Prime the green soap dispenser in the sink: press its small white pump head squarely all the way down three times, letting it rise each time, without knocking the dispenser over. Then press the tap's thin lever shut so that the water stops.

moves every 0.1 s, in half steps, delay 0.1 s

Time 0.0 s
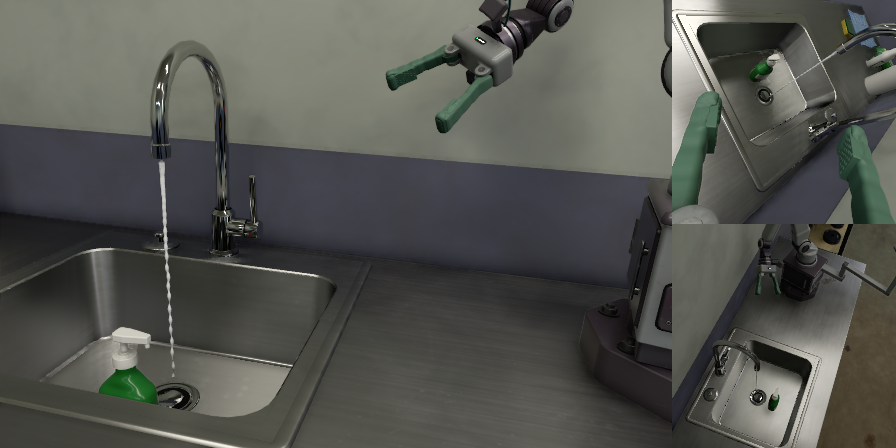C517 R525510424421557477449460576100

hold
R483504494495502496500
R455510488487506490500
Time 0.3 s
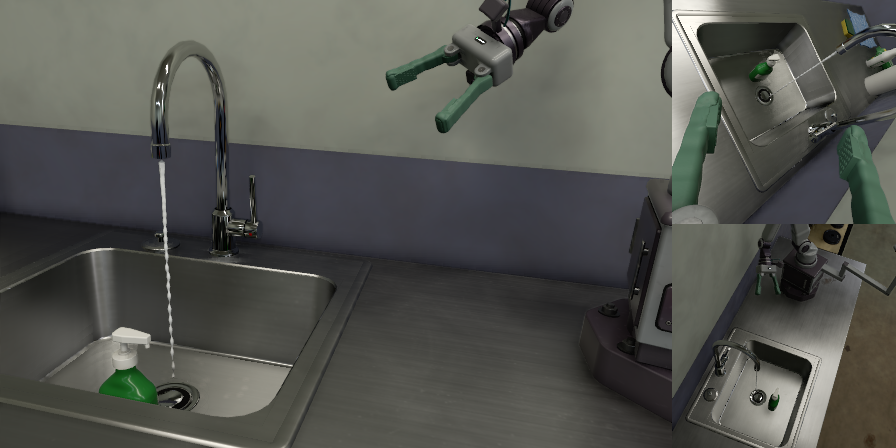C517 R523510424421557477449461577100

R431516482480508486500
R414520477477512483500
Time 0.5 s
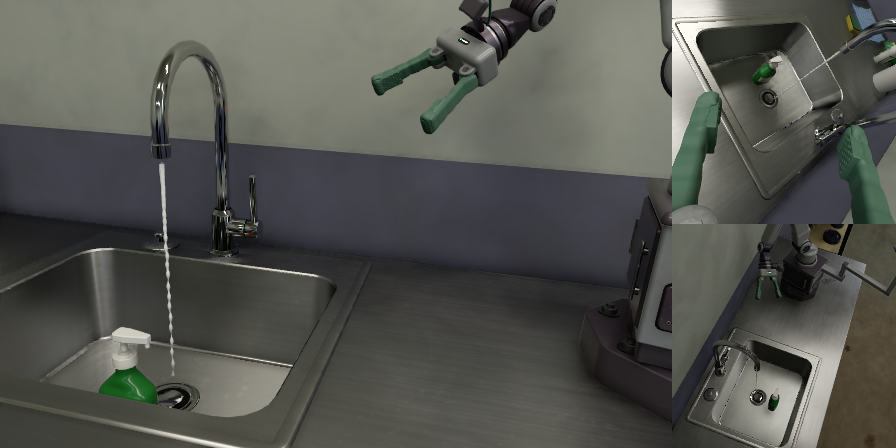C517 R516512422424559474449470581100

R405522472478514481500
R403524472479516479500
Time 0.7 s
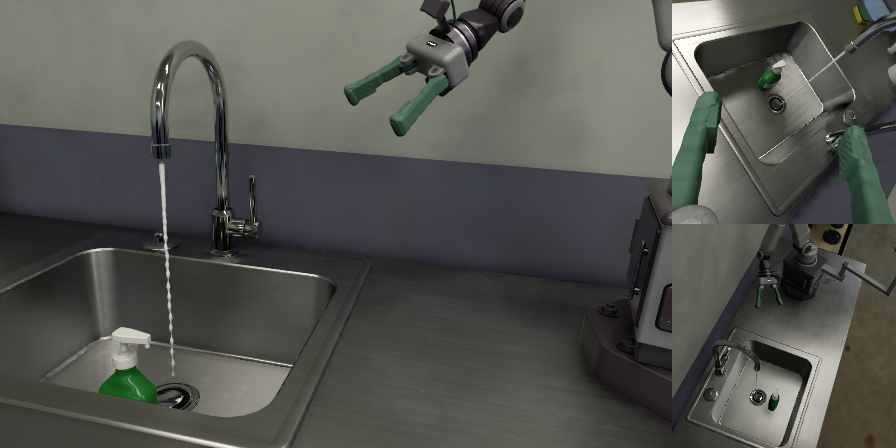C517 R505514419427563473452481586100

R403526472479518479500
R406530471482520481500
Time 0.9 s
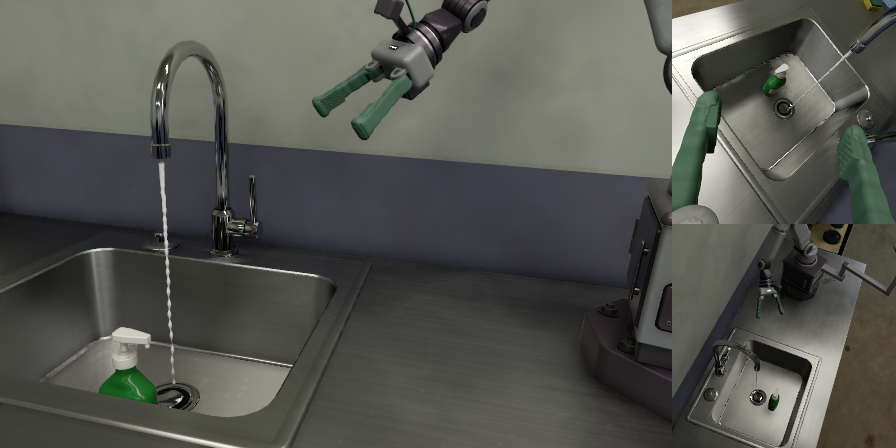C517 R494517416430566472457492590100

R407534469485522480500
R409538468489524480500
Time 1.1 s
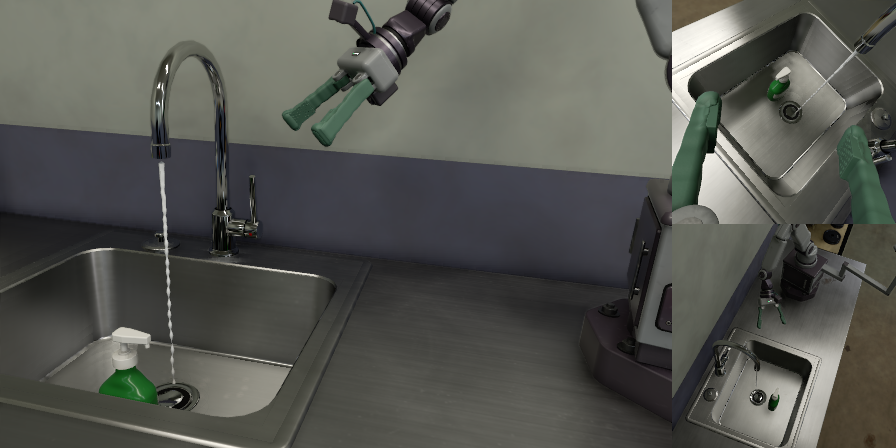C517 R484521413433570474464500593100

R411542469493528481500
R416548468497530483489
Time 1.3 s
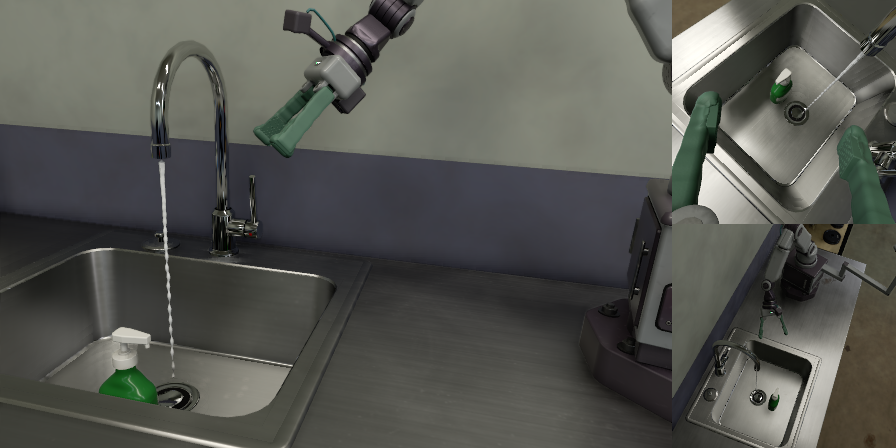C517 R474526409436574479474505596100

R421554466501532487500
R425560466505534494484
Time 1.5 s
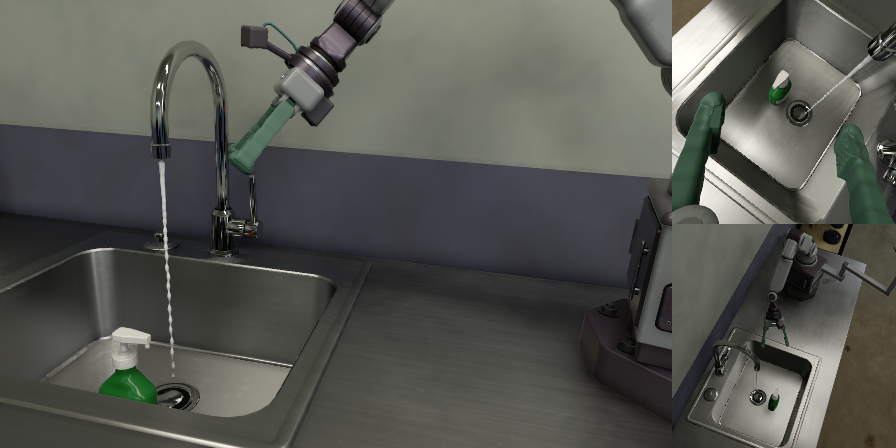C517 R465532405438577486486506599089

R433564470508536497500
R441566471510536502488
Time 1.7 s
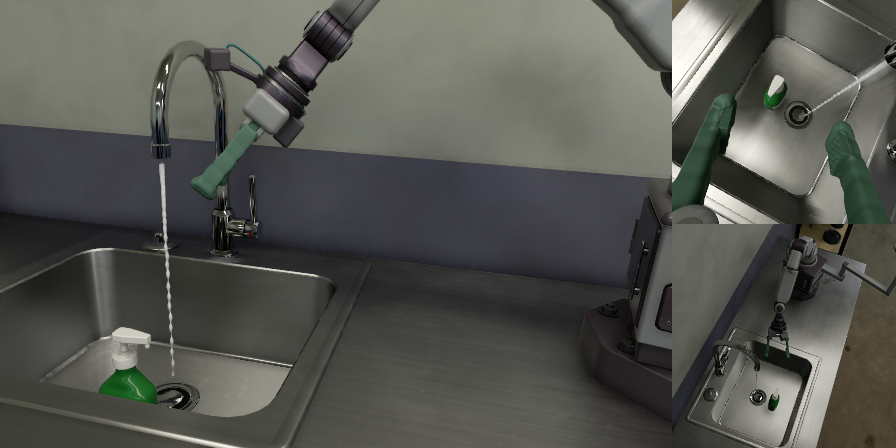C517 R458539402438578496499504600079

R457554478510528502500
R474536488505518502500
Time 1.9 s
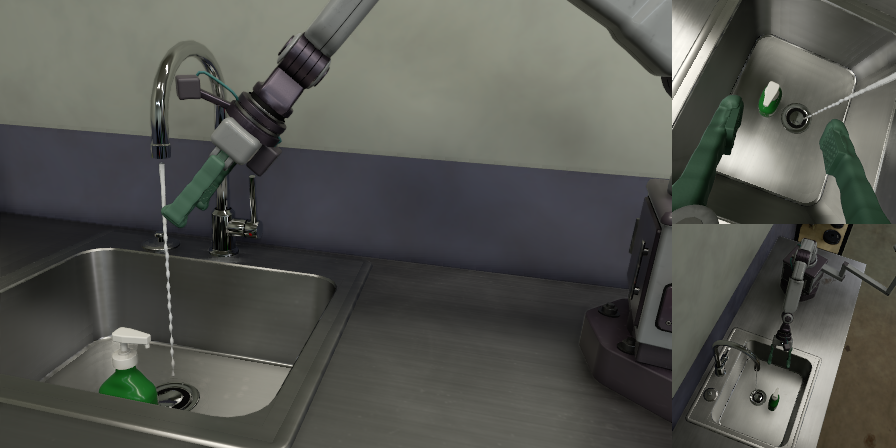C517 R453545399437578506510501599067

R483524494503512503500
R487520494503508503500
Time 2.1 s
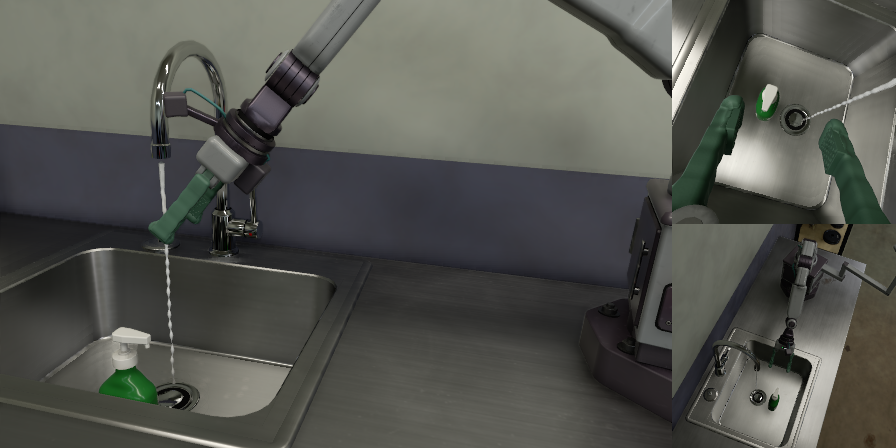C517 R451548398437577510515500599067

R487520494505508504500
R487520494504508506500
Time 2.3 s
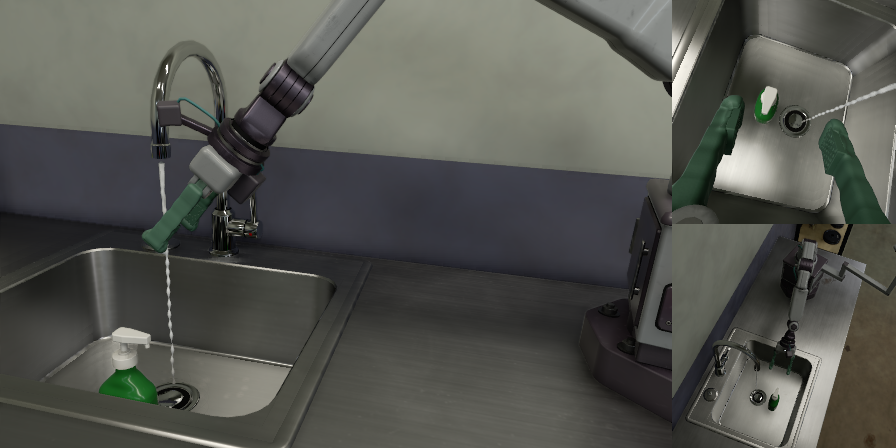C517 R450550397436576513518498598067

R488520492503508503500
R484532493502512505489
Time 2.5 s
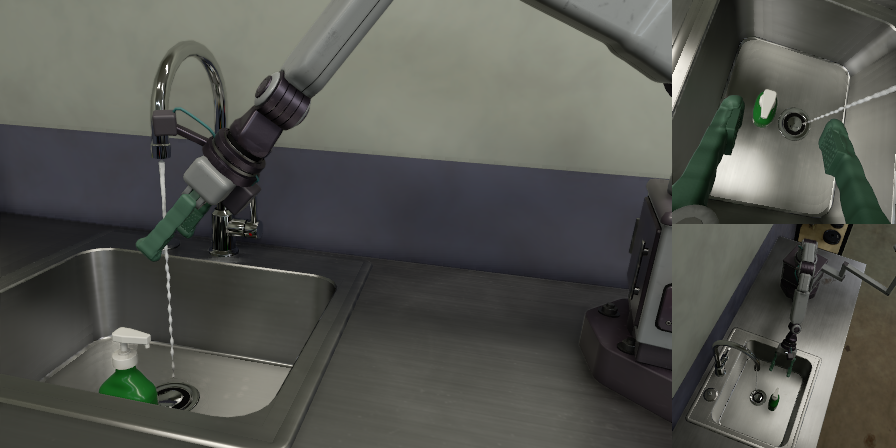C517 R448552397435575516521498598067

R475556491504520511500
R469570490502522514500
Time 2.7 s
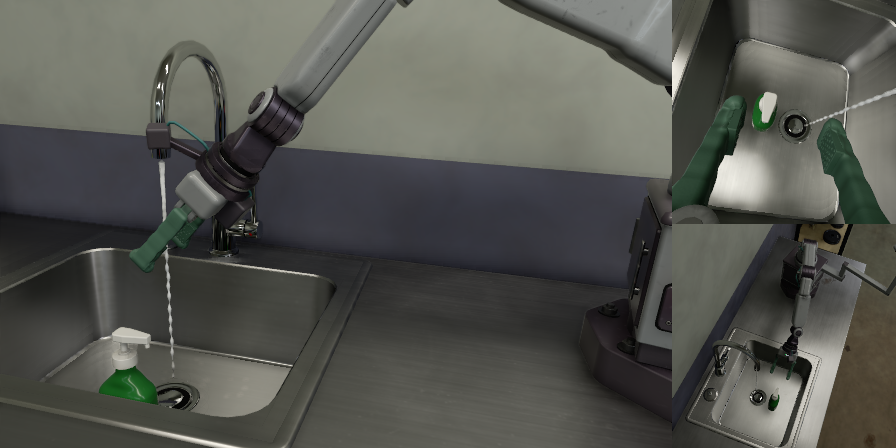C517 R446558396434572521528497596056

R474562495502518516500
R481544498501512513500
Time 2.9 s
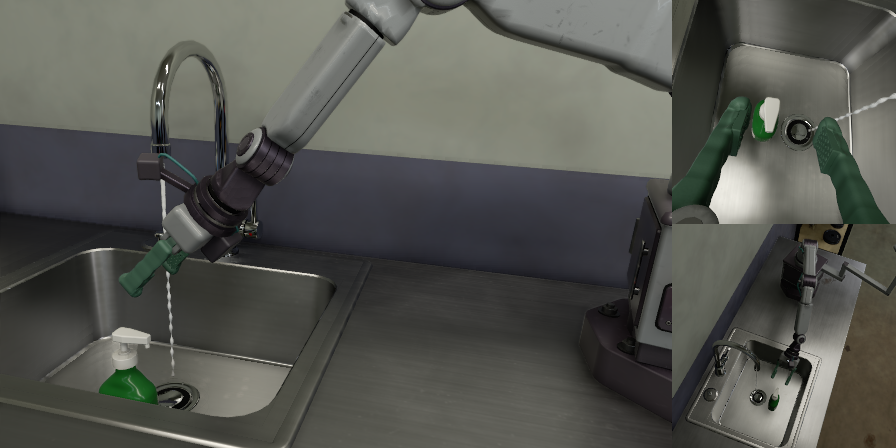C517 R443566395432568526535499594056

R491520500
hold
